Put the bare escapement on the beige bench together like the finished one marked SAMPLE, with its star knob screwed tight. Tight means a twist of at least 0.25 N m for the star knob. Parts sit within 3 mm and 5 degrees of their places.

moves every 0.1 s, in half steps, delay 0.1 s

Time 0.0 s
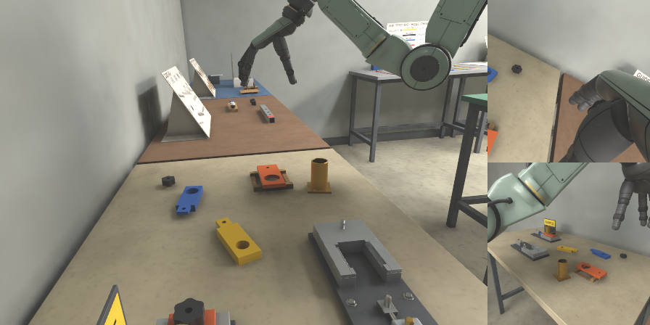C521 R516526481500600500402500520115t519487648i527625649m505626650r484626645e606520444

hold
Rm500498500
Ri497500500m500477498r500488501
Ri495500500m501448482r500451492
Ri493500499m502436455r502430465
Rm502454450r503441438
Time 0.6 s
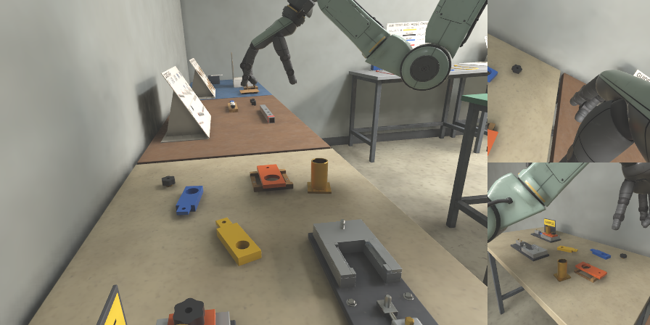C521 R516526481500600500402500520098t519487648i523624649m506585639r483591643e606520444

Rm502481465r503473445
Rr501495471
Rm500498492r500500491
Ri500501500m500500494
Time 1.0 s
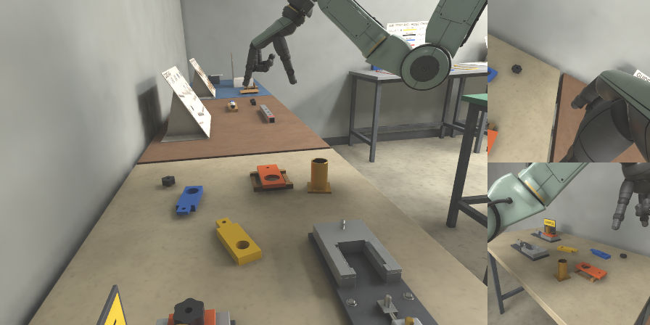C521 R517526481500600500402500520081t520487647i520621650m508553595r486548581e606520444

R495502493503496500500t500503501i500497500m500500496r500500499
R487504484506488499500t500507501i500496500
R478506470508480499500t500510501i500495500
R468508456511470499500t500506500i500495500
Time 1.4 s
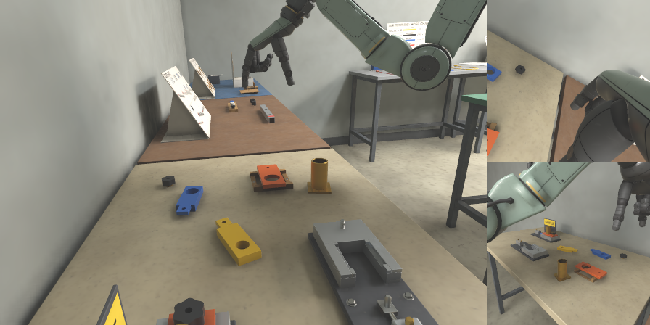C521 R515527478500600503401500514073t520492649i520617650m508553590r487548580e606520444

R458512443516460500500t500504500
R450514431519452502500t500504501i500496501
R446514423520448504500t500515501i500486501m500500497r500501497
R445514422521446506500t500501500i500499500m500500499r500501500
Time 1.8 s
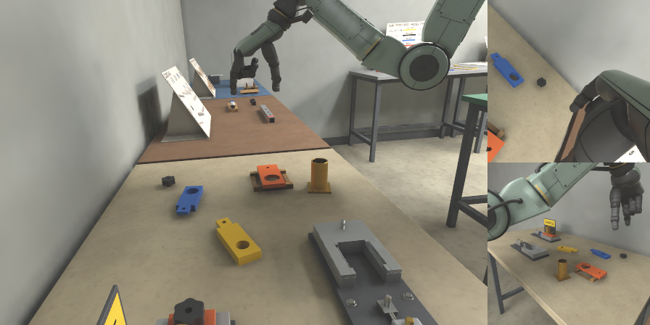C521 R505529466497599516402500482064t520499649i520611651m508553590r486548579e602520441

R443516421520444511500t500507500i500493500m500500498r500500499
R445516422517446511500t500494499i500508499m500500502r500499502
R445518422516446513500
R445520422516446515500r500500501
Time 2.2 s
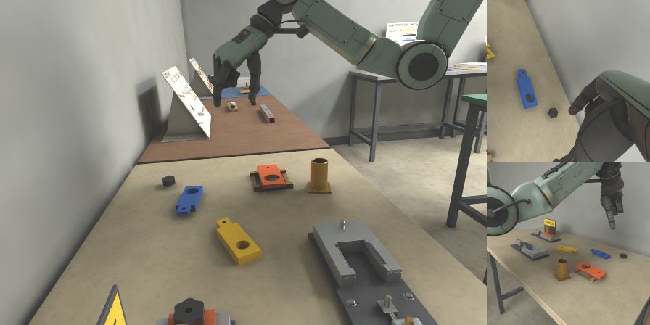C521 R492533449482595526417500444058t520504649i520608651m508552589r487548579e598518437

R446522423515446517500
R445522425512446520500
R447526426509444520500
R445532428508444522500
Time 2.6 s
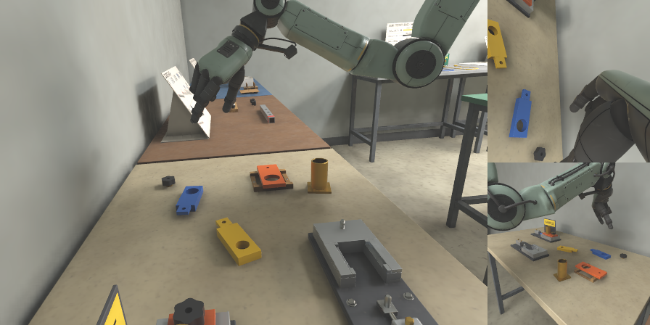C521 R479538432460588525447500415063t520500649i520612650m508553590r486548580e593517434

R447538432505448522500
R452546438504450521500
R462550451502458517500
R474552469500470513500
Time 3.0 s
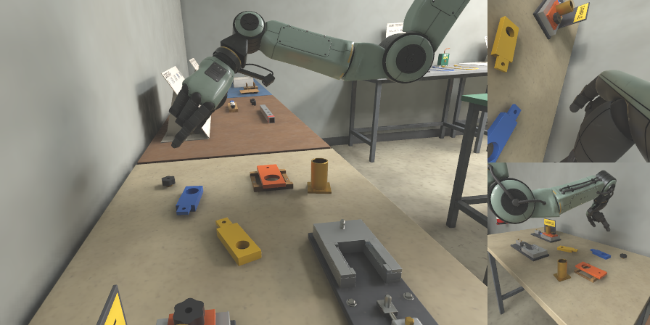C521 R467546416441580510483500401063t520500649i520612650m508553590r486548580e587514433

R485544483498482509500
R494530495499492504500
R500518500499496502500
hold
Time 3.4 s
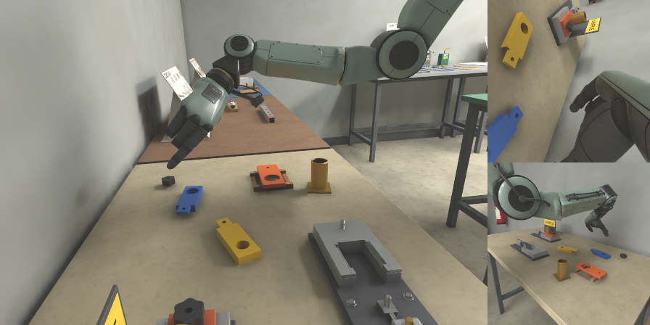C521 R463555413436577502495499400063t520500649i520612650m508553590r486548580e583512433

R502500501500500500500
hold
hold
R500506500
R500518500e500518500
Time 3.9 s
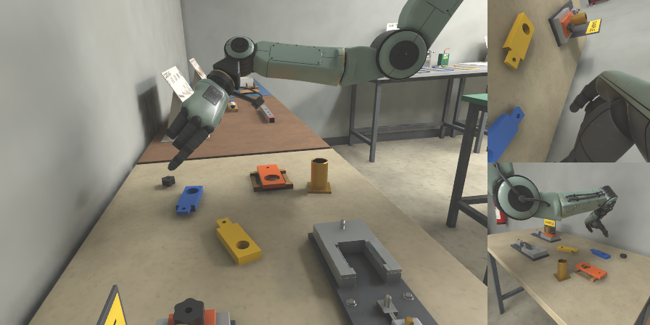C521 R464555413436577502495499400063t520500649i520612650m508553590r486548580e583512433

R500534500e500536500
R500546500e500544500
R500552500e500542500
R500548500e500540500
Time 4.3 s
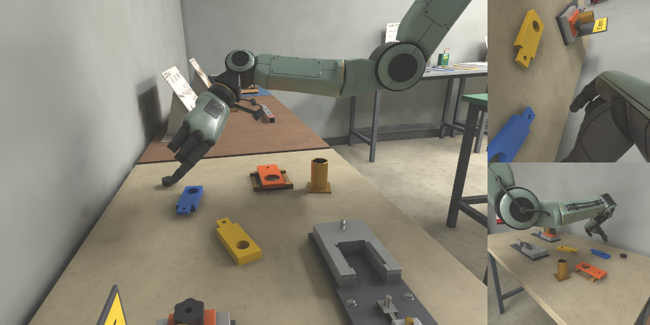C521 R464563413436577502495499400063t520500649i520612650m508553590r486548580e583518433

R500540500e500540500
R500538500e500540500
R500536500e500540500
R500524500e500540500
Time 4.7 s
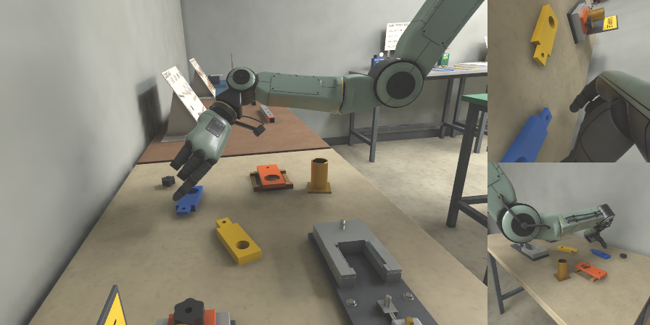C521 R464573413436577502495499400063t520500649i520612650m508553590r486548580e583527433

hold
hold
R500500500
hold
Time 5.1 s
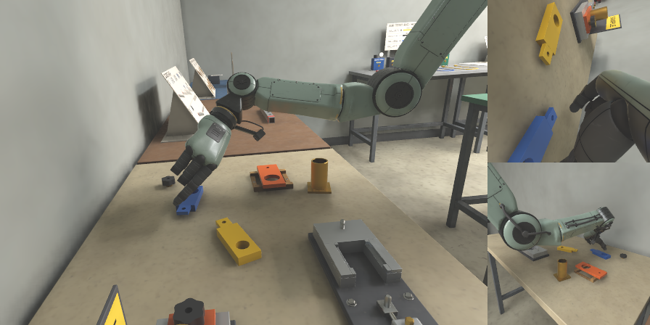C521 R464575413436577502495499400063t520500649i520612650m508553590r486548580e583532433

hold
R502514501
R504528501
R504534501
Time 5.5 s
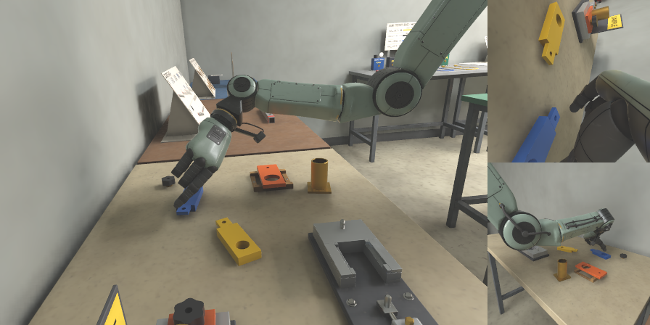C521 R464577413436577502495499400063t520500649i520612650m508553590r486548580e583532433

R502530501
R500522500
R500514500
hold
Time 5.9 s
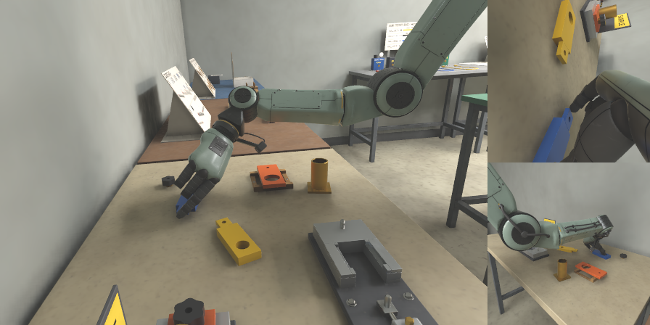C521 R464583413436577502495499400063t520500649i520612650m508553590r486548580e584532433

R501502498
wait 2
Rt500502500i500498500
Rt500505500i500495500
hold
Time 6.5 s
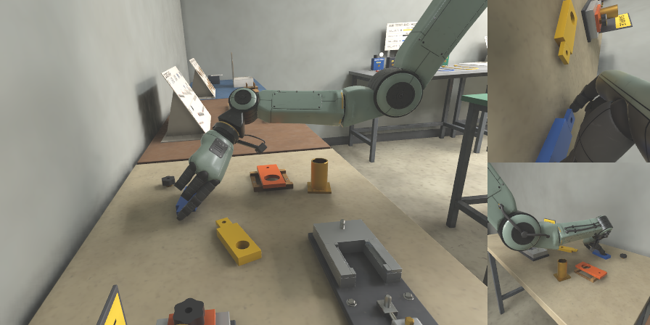C521 R464583413436577502495499400063t520500649i520612650m508553590r486548580e584532433

Rt500505500i500495500
Rt500505500i500495500
Rt499500500i499500500
Rt500512500i500488500m500500498r500500499
Rt501525499i502475499m500499496r500500496
Rt502536496i503465496
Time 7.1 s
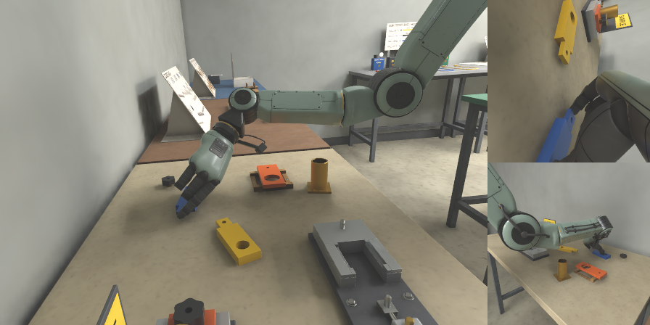C521 R464583413436577502495499400054t520506649i519605650m508553589r486549579e584532433

Rm500500496r500500496
Rt502536496i504465496m500500496r500500497
Rm500500496r500500497
Rm500500496r500501497
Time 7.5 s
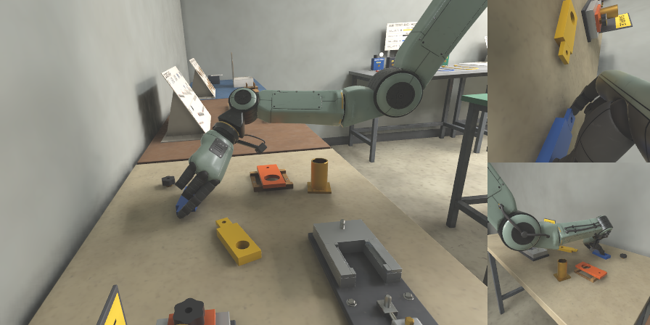C521 R464583413436577502495499400052t520507649i520605650m508552583r487549574e584532433

R500498500
R500486500i502465495m500500496r500501497
R501470498
R514454489m500501497r500501497
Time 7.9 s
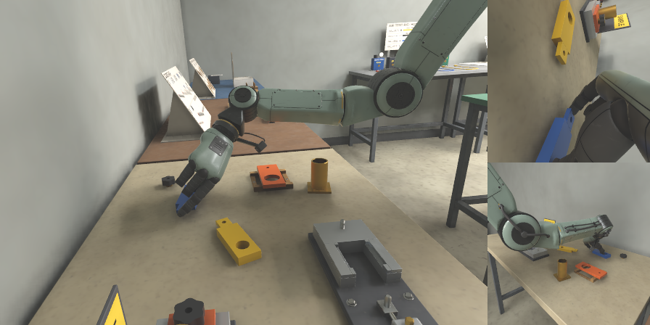C521 R464581413436577502495499400052t520507649i520605650m508552579r486550570e584532433

R529444474500498500500
R549448455
R566456438500496500500m500501499r500501499
R578468426500496500500
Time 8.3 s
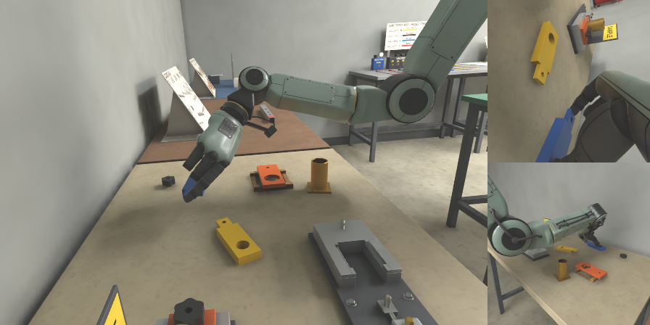C521 R472570405436577501497499400053t520507649i520604650m508553577r486551568e589535431

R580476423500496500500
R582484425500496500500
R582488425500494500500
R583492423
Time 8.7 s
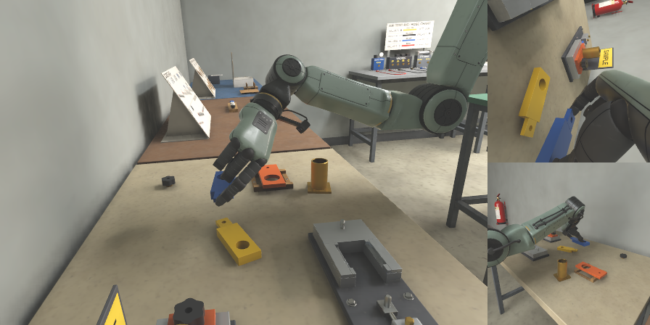C521 R490565389435576500499499400053t520507649i520604650m508554576r486551568e604541426

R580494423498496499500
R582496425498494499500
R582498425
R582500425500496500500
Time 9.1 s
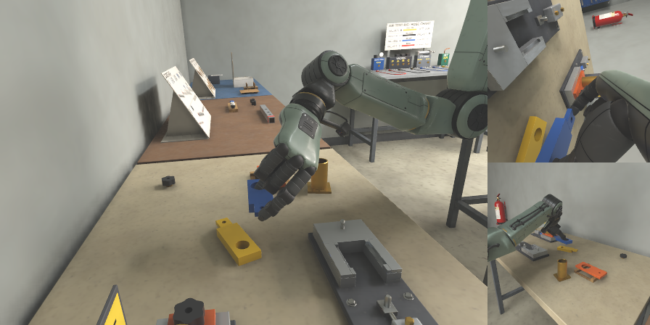C521 R508564372436576498503499400053t520507649i520604650m508554576r486551568e617544424

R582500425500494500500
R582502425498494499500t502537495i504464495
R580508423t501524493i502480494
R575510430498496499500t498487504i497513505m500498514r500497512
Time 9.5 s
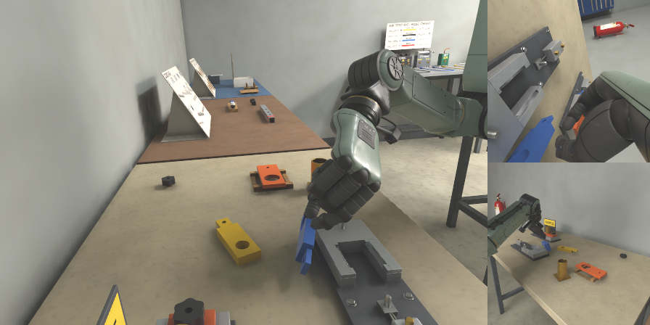C521 R526564355436577496505499400000t522543644i523569645m508554576r486551568e628545425

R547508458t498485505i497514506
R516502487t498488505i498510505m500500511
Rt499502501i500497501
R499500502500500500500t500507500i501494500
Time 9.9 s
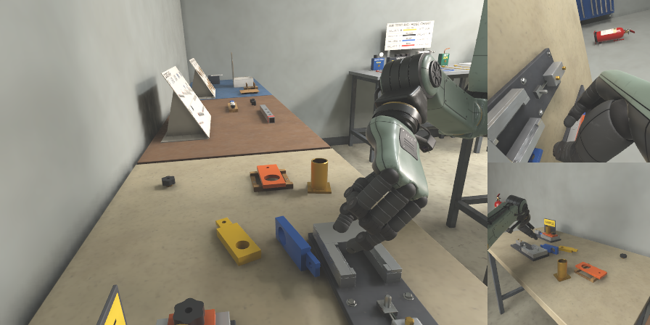C521 R534565347436577495507499400013t520533649i520578650m508552589r486548579e632546426

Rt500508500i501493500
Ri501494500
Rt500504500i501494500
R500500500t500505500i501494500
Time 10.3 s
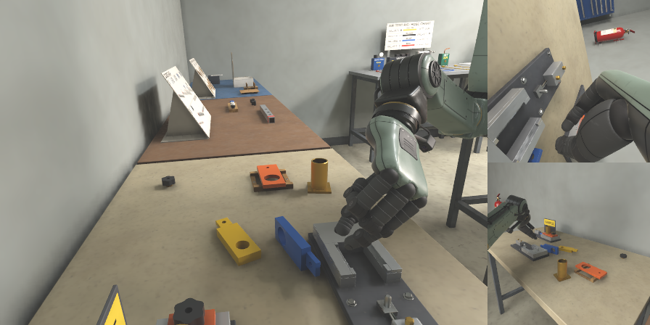C521 R534565347436577495506499400001t520542649i522570651m508553590r486548579e632546426

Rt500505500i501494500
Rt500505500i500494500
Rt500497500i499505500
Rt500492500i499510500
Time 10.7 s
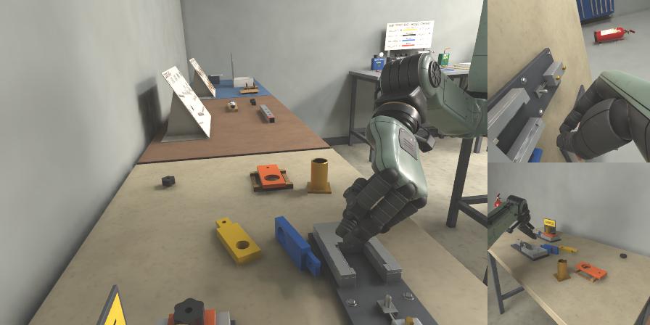C521 R534565347436577495507499400000t520547649i522564651m508553590r486548579e632546426

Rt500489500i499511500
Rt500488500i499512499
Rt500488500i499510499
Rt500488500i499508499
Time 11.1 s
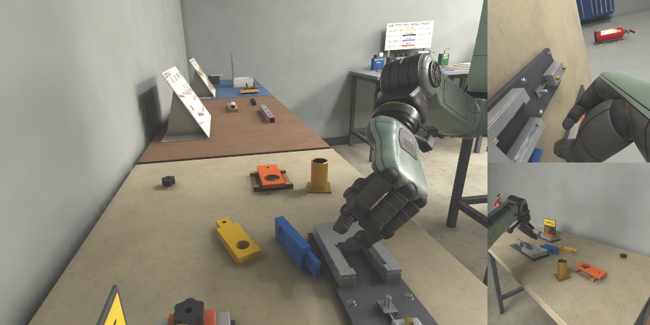C521 R534565347436577495507499400012t520534649i521577651m508553590r486548579e632546426

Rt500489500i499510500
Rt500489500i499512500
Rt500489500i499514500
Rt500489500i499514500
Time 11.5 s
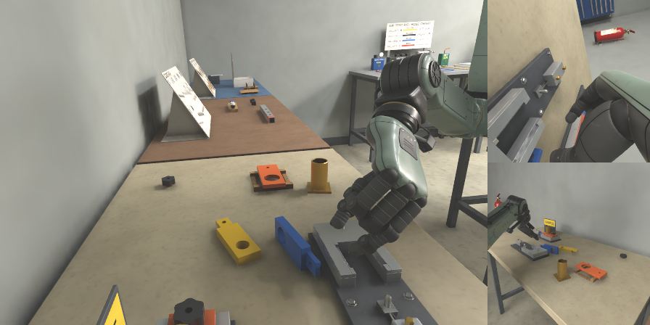C521 R534565347436577495507499400032t519520649i520590650m508553590r486548579e632546426

Rt500489500i500513500
R499502502t500503500i500498500
R495506509498496499500t500503500i500497500
R491512518497492497500t500500499i500500499
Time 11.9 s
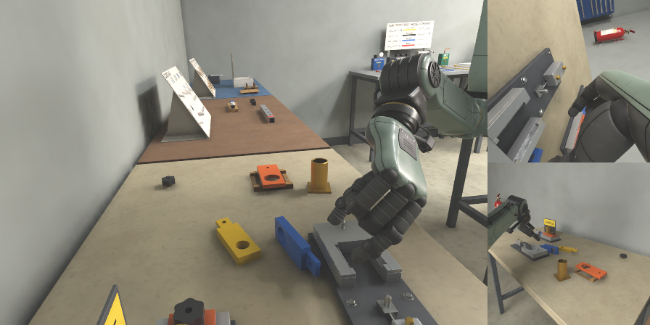C521 R534566347436577495507499400044t519513649i519599650m508553590r486548579e632546426

R486516527494488498500t500493500i500507500
R481522533494484498500t500490500i500510500
R477526541494482498500t500490500i500509500
R476526542493482497500
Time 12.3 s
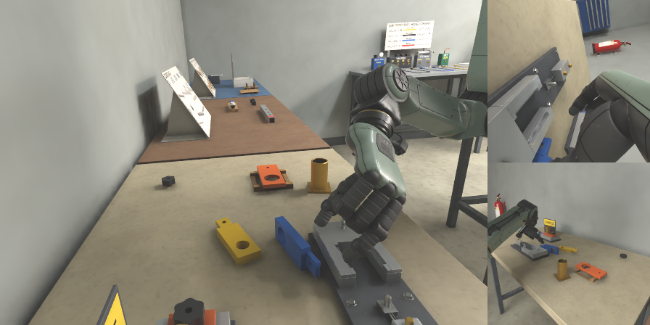C521 R531570353438577485517495402054t519506649i519607650m508553590r486548579e632546427

R478522536491484498500
R483518527494488498500
R489512520498492499500
R493508512500494500500
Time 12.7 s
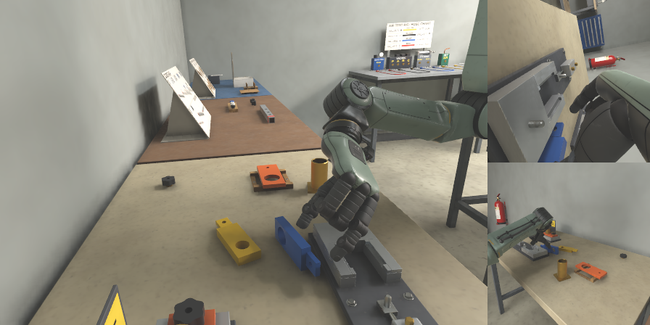C521 R527574360442577474528489405061t519502649i519610650m508553590r486548579e629546426

hold
hold
R496506499i500501500
R490514497501502498500t500498500i500502500
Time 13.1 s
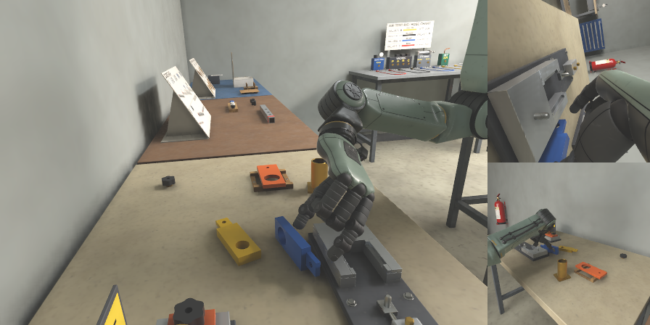C521 R526575361442577473530489405061t519502649i519610650m508553590r486548579e628545426

R487520494
R487520494
R490516497
R491510498
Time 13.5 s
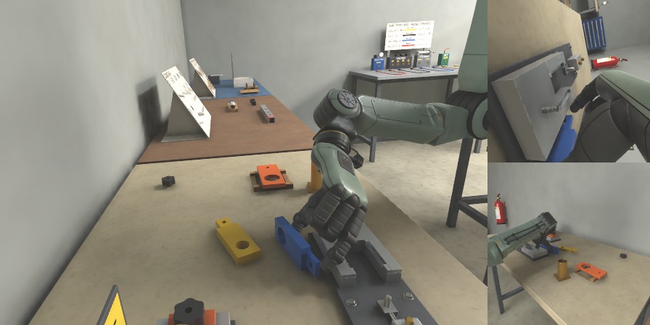C521 R523580360443578474529489405064t519500649i519612650m508553590r486548579e626545425

R494508498
R496506499
hold
R500500500
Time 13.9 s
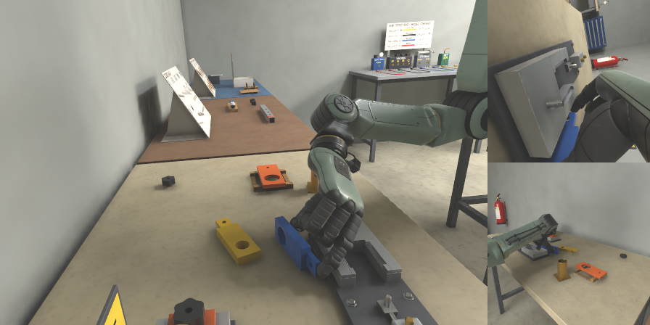C521 R522581360443578474529489405064t519500649i519612650m508553590r486548579e625545425

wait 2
R500500500500498500500t500502500i500498500
R500500500500496500500t500505500i500495500
Ri500495500
Rt500505500i500495500
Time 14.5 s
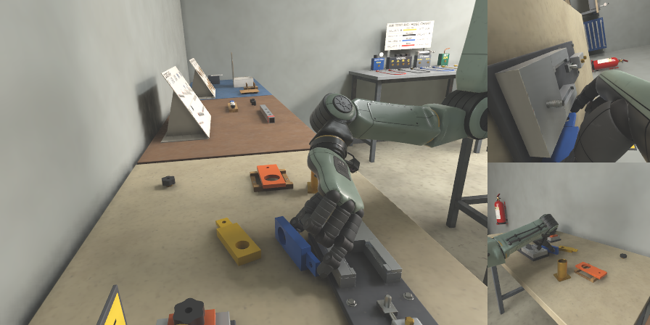C521 R522581360443578473531489405061t519502649i519610650m508553590r486548579e624545425

Rt500505500i500495500
Rt500501500i500499500
Rt500511500i501488500m500500498r500500499
Rt501523499i502477499m500499496r500500496
Rt502533497i503468497
Rm500500496r500500496
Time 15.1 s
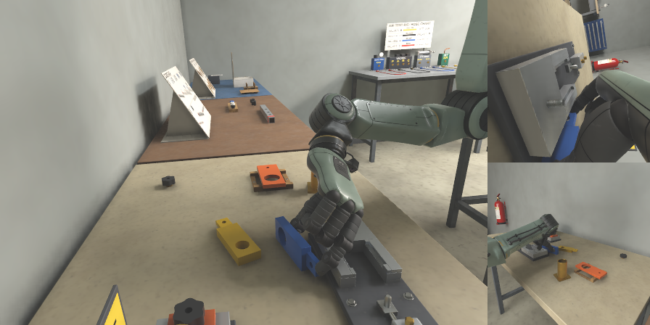C521 R522581360443578473531489406053t519506649i519605650m508552587r486549577e624545425

Rt502534496i503466496m500500496r500500497
Rm500500496r500500497
R500498500m500500496r500501497
R500486500
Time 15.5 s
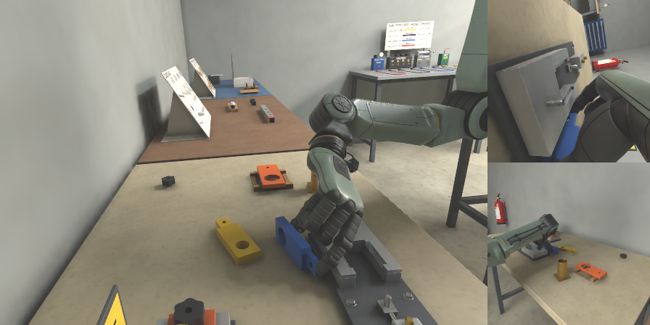C521 R522581360443578473531489405053t519507649i519605650m508552582r486549573e624545425

R500472500498500499500m500500496r500501497
R500456497502500491500
R501446493508502481500m500501497r500501497
R505450484514504467500
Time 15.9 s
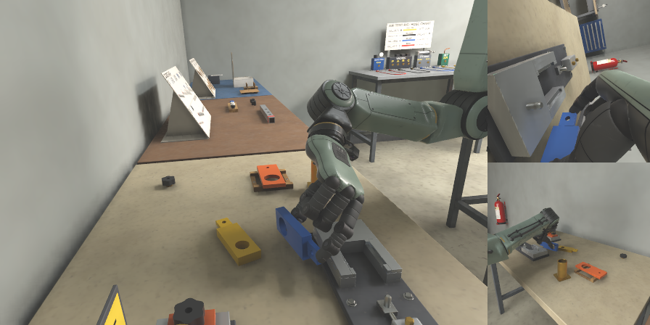C521 R522574360447580474530489405053t520507649i519605650m508552578r486550570e622545424

R509462476517506457500
R513472472516506451500t501533496m500501499r500501499
R514482470515506450500
R515488471515508450500
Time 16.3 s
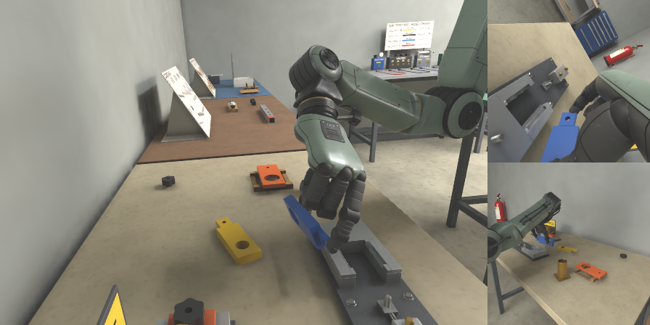C521 R526567355474596486523492403053t520507649i519605650m508554576r486551568e608542419

R517490470515508450500
R515492471512508450500
R514496470512508450500
R514500470509508451500
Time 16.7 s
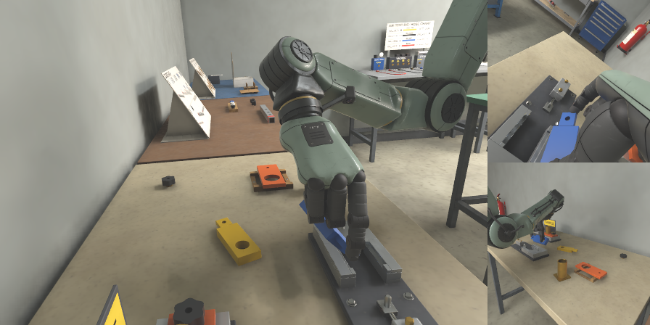C521 R531566349511599496514495401054t520507649i519605650m508554576r486551567e593536412

R515502471509508451500
R516504474507508449500
R514506473506510451500
R513512477505510453500t500533496
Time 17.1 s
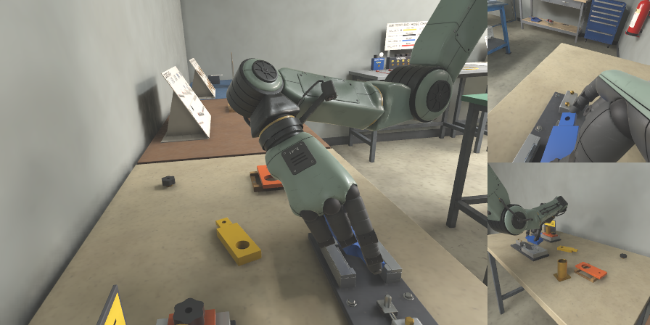C521 R536566343548588501506498400054t520507649i519605650m508554576r486551567e582528406

R512514479504510454500
R508516483502510463500
R505518491503508471500
R504520495502506481500
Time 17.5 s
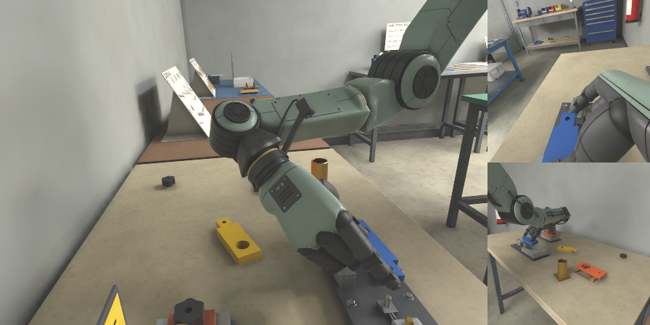C521 R540569338574568499499500400054t518507648i519605650m508554576r486551567e573521402

R500518497500504490500
R500510500
hold
hold
